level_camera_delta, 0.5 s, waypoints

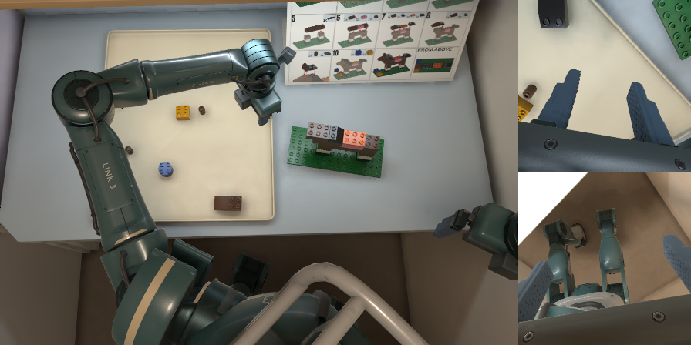R 318 652 69, 0 100 0, 89 0 -45, 110. L -8 918 401, -3 100 -2, 53 0 -85, 48. Base. Camera 1028, 0 96 27, 100 0 0

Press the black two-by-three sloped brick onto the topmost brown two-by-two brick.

R500500500 L485545577503477496500
